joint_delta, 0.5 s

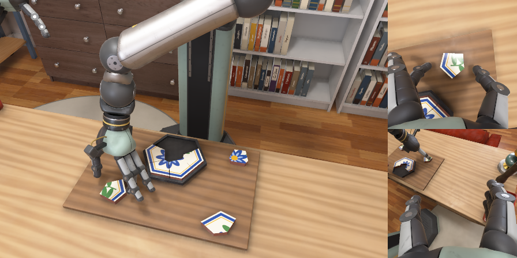R joints -24 60 47 131 -73 4 167, 460 -331 270, 61 46 -64, 60 -80 0, 126, tips 0 -75 145, 23 74 147, 0 74 147, -23 74 147. L joints 93 10 -118 77 -56 -12 -120, 660 59 61, 38 -1 -93, -13 -99 -4, 83, tips 0 51 145, 23 -98 133, 0 -50 147, -23 -98 133. Torso joints 752. Base. Camera 1019 418 693, -66 -27 -70, -37 93 0

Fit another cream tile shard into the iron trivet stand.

R500500500500500501499500i500500500m500500500r500500500 L491495496492510488501501t500501500i500496496m500500500r500496496 B500500500
